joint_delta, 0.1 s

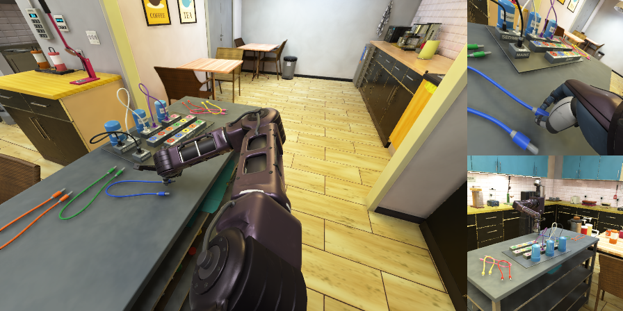R joints 41 95 -63 111 42 -64 120, 399 -508 29, 28 6 -96, 21 -98 0, 2, tips 13 29 104, 15 50 104, 6 38 53, -9 36 47, -19 35 42. Torso joints 632. Base. Head -78 37. Camera 68 -89 507, 16 -78 -60, -98 -20 0

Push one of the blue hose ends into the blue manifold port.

R493525496472523597405498t502515495i502485494m500500500r500500501l500500500 B500500500
